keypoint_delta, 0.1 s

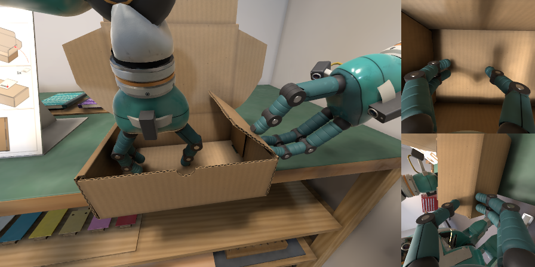R 97 113 190, -83 55 1, 54 80 27, 29, tips 0 -24 146, 12 22 147, -12 22 147. L -68 179 214, -7 96 27, 99 4 13, 64, tips 0 41 146, 12 -40 147, -12 -41 147. Base. Head -9 30. Camera 1050, 0 50 87, 100 0 0

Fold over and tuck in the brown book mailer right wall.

R483490499520536515525519517t500501500i500500500m500500500 L498507499506500500497501498t500501500i500500500m500501501 B500500500 E501499
